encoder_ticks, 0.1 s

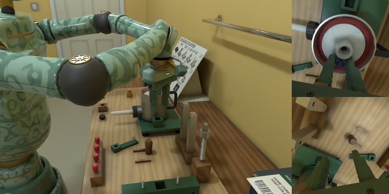R joints 100 36 -80 90 131 -123 -33, 552 -191 180, -1 1 -100, -77 -64 0, 44. L joints 112 -2 -105 60 137 -98 -2, 569 -30 155, 0 0 -100, 100 -3 0, 22. Torso joints 251. Base. Camera 412 -822 485, 14 91 -39, 99 -15 -1
3180,2461,1140,3074,3543,652,1667,44,3319,2026,850,2733,3603,931,2023,22,251,0,0,2048

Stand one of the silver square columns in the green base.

3245,2384,1098,2906,3569,651,1803,43,3328,2028,854,2734,3613,921,2027,28,251,0,0,2048
